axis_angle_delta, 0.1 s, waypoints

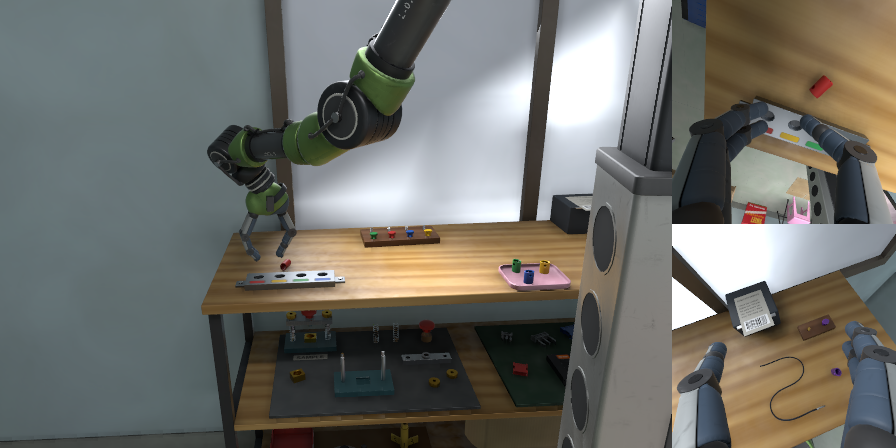R 606 -174 203, 71 -6 -71, -9 -100 0, 126, tips 0 -75 146, 12 74 147, -12 74 147. L 376 635 61, -6 5 -100, 45 -89 -7, 35, tips 0 27 145, 12 -26 146, -12 -25 146. Base. Camera -615 285 494, 92 18 -34, 18 -98 -3

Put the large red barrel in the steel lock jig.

right position: 0.0 -0.1 -0.1; rotation: 0.99 -0.10 0.07 0.1
left position: 3.2 -1.2 1.1; rotation: -0.06 -0.10 0.99 25.0; gripper: 3.5; thumb: 0.0 0.0 0.0; index: 0.0 0.0 0.0; middle: 0.0 0.0 0.0
base: 0.0 0.0 0.0
